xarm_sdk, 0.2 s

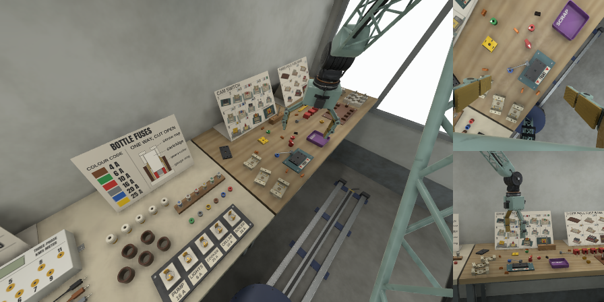R 773 100 210, 0 0 -100, 0 -100 0, 176. Base. Camera 56 238 733, 65 24 -72, 35 -94 0
arm.set_servo_cartesian([773.0, 100.0, 209.8, 180.0, 0.1, 0.0])
arm.set_gripper_position(850)
base.move(0.0, 0.0, 0.0)

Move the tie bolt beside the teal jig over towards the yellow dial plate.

arm.set_servo_cartesian([773.0, 100.0, 187.8, 180.0, 0.0, 0.0])
base.move(0.2, 0.1, 0.0)
